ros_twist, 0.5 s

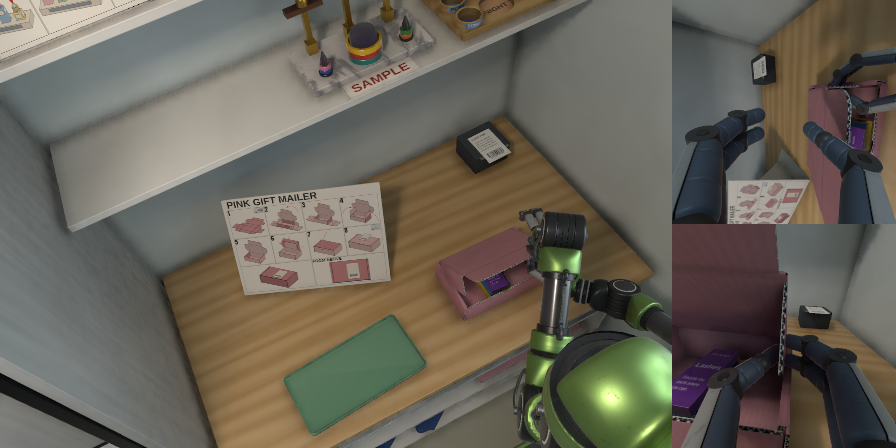R 545 -127 102, 100 5 -5, 6 -99 16, 0, tips 0 -8 144, 12 8 145, -12 5 145. L 530 -79 260, 74 -26 -62, -62 13 -78, 42, tips 0 30 146, 12 -29 147, -12 -29 146. Base. Camera 14 487 1411, 55 -13 -83, -42 -90 -14

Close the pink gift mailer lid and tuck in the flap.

right_twist: {linear: {x: 0.000, y: 0.000, z: 0.000}, angular: {x: 0.00, y: 0.00, z: 0.00}}
right_gripper: {position: 0.000}
right_thumb: {thumb_x: 0.000, thumb_y: 0.000, thumb_z: 0.000}
right_index: {index_x: 0.000, index_y: 0.000, index_z: 0.000}
right_middle: {middle_x: 0.000, middle_y: 0.000, middle_z: 0.000}
left_twist: {linear: {x: -0.019, y: 0.003, z: -0.020}, angular: {x: 0.04, y: 0.00, z: 0.00}}
left_gripper: {position: 0.042}
left_thumb: {thumb_x: 0.000, thumb_y: 0.000, thumb_z: 0.000}
left_index: {index_x: 0.000, index_y: 0.000, index_z: 0.000}
left_middle: {middle_x: 0.000, middle_y: 0.000, middle_z: 0.000}
cmd_vel: {linear: {x: 0.000, y: 0.000}, angular: {z: 0.000}}
